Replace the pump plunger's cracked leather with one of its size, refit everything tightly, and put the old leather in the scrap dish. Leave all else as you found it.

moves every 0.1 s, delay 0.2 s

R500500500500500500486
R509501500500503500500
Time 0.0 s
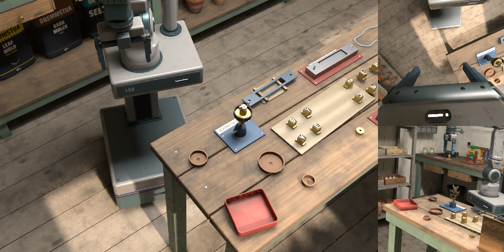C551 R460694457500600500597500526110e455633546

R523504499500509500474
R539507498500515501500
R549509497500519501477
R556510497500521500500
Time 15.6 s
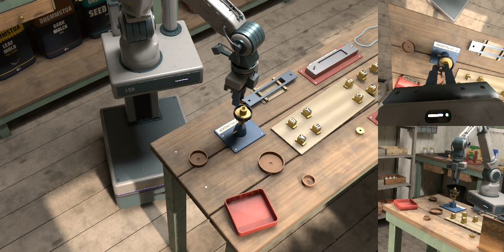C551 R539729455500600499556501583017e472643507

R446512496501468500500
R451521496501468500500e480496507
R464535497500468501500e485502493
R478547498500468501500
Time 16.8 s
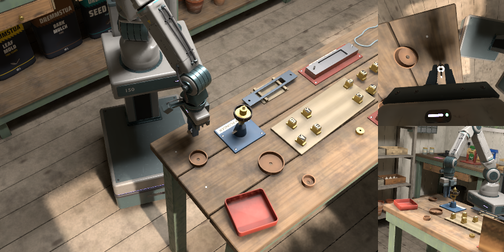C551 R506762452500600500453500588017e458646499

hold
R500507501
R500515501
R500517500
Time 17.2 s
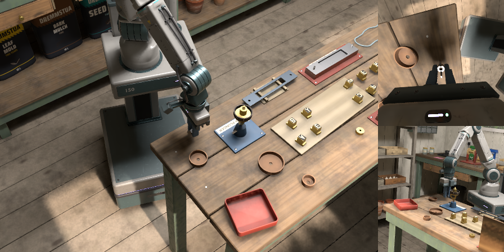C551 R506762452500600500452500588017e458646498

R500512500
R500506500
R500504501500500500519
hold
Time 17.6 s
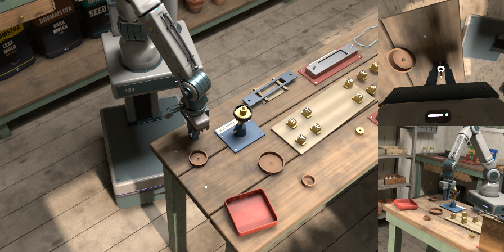C551 R506768452500600500453500588017e459648495

R500503500
hold
R500503500500500500500
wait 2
R500489500
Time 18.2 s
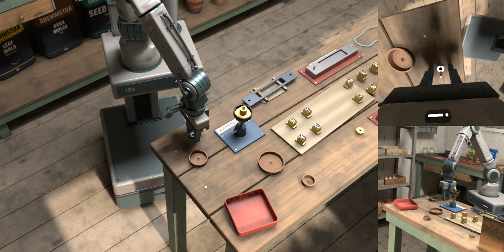C551 R506768452500600500452500588036e459648495

R500473500500500500520
R500455500
R499447500500500500538
R502443500
R506444501
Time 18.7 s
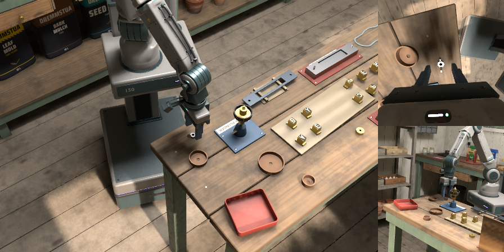C551 R506759452500600500452500588056e457644501

R521452502
R536463503
R550478503
R556489504
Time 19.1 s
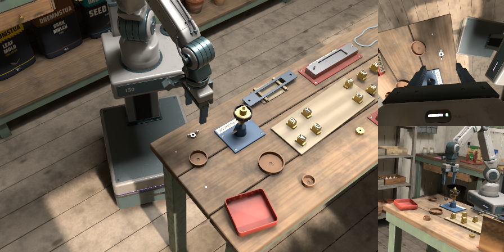C551 R509737452500600500452501588075e457639513

R557498504
R555501504
R544507503
R530512502
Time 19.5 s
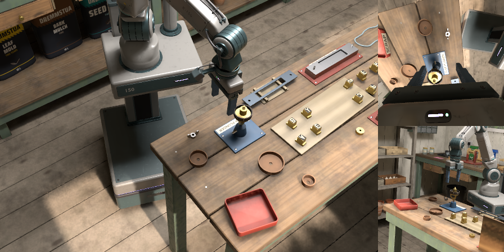C551 R530731454500600500452500588075e465642506

R515510501
hold
hold
hold
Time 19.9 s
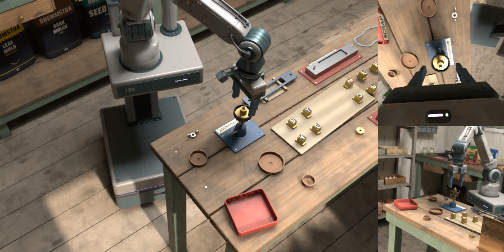C551 R544734455500600500452499588075e472647499

hold
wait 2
R500511499
R501521499
R501525500
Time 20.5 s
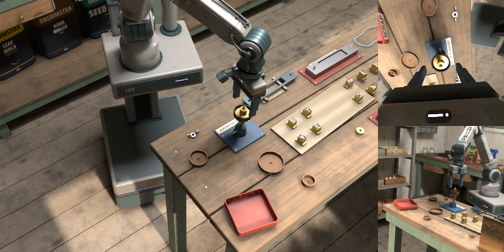C551 R544734455500600500452500588075e472647499

R501520500
R500511500
hold
R500500500
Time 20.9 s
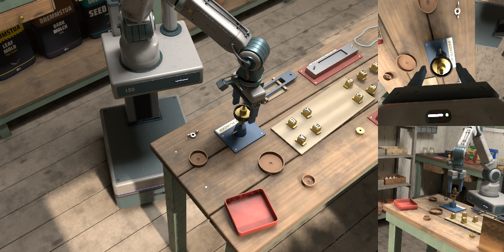C551 R544742455500600500452500588075e473649496

R499500500499500500460
R499500500499500500460
R500499500500500500460
R500500500500500500490
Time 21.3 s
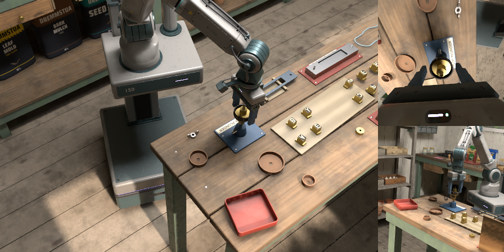C551 R544744455500600500452500588059e474649496

R500500500500500500490
R500500500500500500490
hold
hold
